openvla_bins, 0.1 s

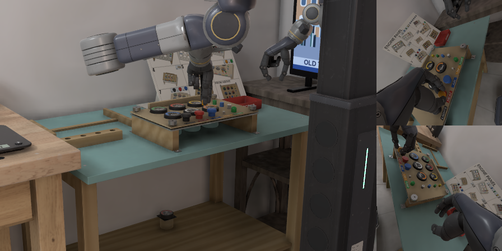R 291 -164 1777, -1 96 27, -97 -7 22, 25, tips 15 27 124, 24 67 125, 6 66 125, -10 40 66, -21 39 59. L 51 -79 1585, -1 96 27, -7 27 -96, 10, tips 15 -33 124, 24 -57 126, 7 -60 125, -10 -43 57, -22 -41 51. Base. Camera 500, 1 -96 -27

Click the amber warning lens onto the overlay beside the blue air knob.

128 128 128 128 128 128 65 128 128 128 128 128 128 128 128 128 128 128 128 128 128 128 139 124 142 128 134 129 0 129 127 128 128 128 128 127 129 128 128 128 128 128 127 128 128 128 128
